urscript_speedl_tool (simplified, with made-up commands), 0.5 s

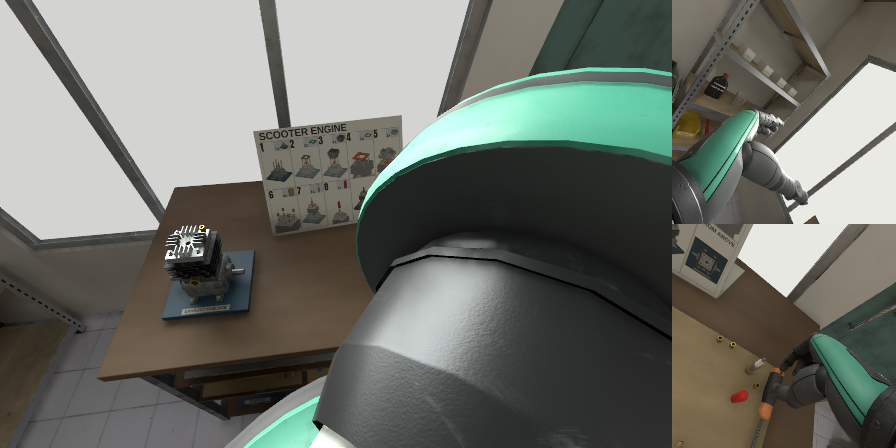R 432 531 498, 0 100 2, -8 -2 100, 11, tips 15 29 125, 15 65 126, 6 44 74, -10 40 66, -22 39 59. L -552 125 -160, -6 9 99, 99 14 5, 96, tips 15 12 123, 21 -106 124, 4 -106 125, -13 -107 122, -28 -104 102. Base. Head -54 48. Camera 644, 0 74 67, 100 0 0

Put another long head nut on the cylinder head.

right: speedl(in_tool([0.002, -0.005, 0.067, 0.02, 0.00, 0.00]), a=5)
right: rq_move(226)
right: set_thumb([0.000, 0.000, 0.000])
right: set_index([0.000, 0.000, 0.000])
right: set_middle([0.000, 0.000, 0.000])
right: set_ring([0.000, 0.000, 0.000])
right: set_little([0.000, 0.000, 0.000])
left: speedl(in_tool([0.000, 0.000, 0.000, 0.00, 0.00, 0.00]), a=5)
left: rq_move(0)
left: set_thumb([0.000, 0.000, 0.000])
left: set_index([0.000, 0.000, 0.000])
left: set_middle([0.000, 0.000, 0.000])
left: set_ring([0.000, 0.000, 0.000])
left: set_little([0.000, 0.000, 0.000])
set_base([0.000, 0.000, 0.000])
set_head([0.00, 0.00])
